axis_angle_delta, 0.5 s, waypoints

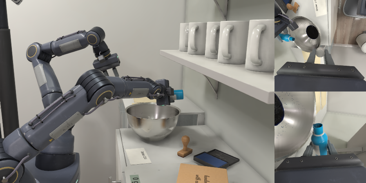R 526 405 219, 38 87 -32, -10 38 92, 44. L 265 363 283, 30 25 -92, -94 -5 -32, 29. Camera 531 -839 526, -13 96 -23, 99 13 1

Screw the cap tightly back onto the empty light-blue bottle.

right position: 0.0 0.0 0.0; rotation: 0.38 0.87 -0.32 37.6; gripper: 3.8
left position: 0.0 0.0 0.0; gripper: 2.3
